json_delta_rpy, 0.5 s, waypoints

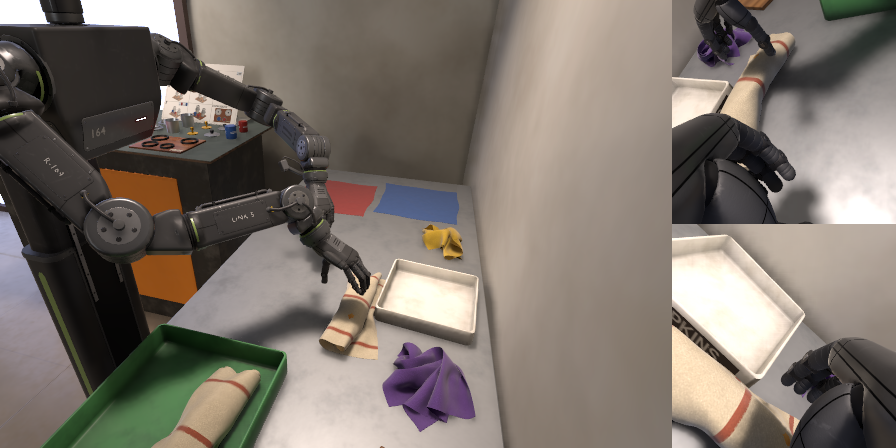R 617 -17 897, 5 0 -100, 100 -3 5, 73, tips 13 -2 105, 17 82 105, 3 85 105, -10 84 102, -23 81 89. L 479 163 912, -26 0 -97, -69 70 19, 33, tips 13 -16 104, 18 -62 105, 3 -62 105, -11 -62 102, -23 -64 91. Base. Camera 755 -643 1383, -22 85 -48, 97 26 3

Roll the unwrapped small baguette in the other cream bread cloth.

{"right": {"position": {"x": 25.3, "y": -18.2, "z": -34.7}, "rotation": {"roll": 0.0, "pitch": 2.9, "yaw": -3.0}, "thumb": {"thumb_x": -0.3, "thumb_y": -1.4, "thumb_z": -0.4}, "index": {"index_x": 0.1, "index_y": 0.1, "index_z": 0.0}, "middle": {"middle_x": 0.0, "middle_y": -1.8, "middle_z": 0.0}, "ring": {"ring_x": 0.0, "ring_y": -0.4, "ring_z": 0.1}, "little": {"little_x": -0.5, "little_y": 2.2, "little_z": -1.1}}, "left": {"position": {"x": -0.1, "y": 0.0, "z": 0.0}, "thumb": {"thumb_x": 0.0, "thumb_y": -0.1, "thumb_z": 0.0}, "middle": {"middle_x": 0.0, "middle_y": -0.1, "middle_z": 0.0}, "ring": {"ring_x": 0.5, "ring_y": 0.4, "ring_z": -0.5}, "little": {"little_x": 0.1, "little_y": -0.1, "little_z": 0.0}}, "base": {"forward": 0.0, "left": -0.1, "turn_left": 0.0}}
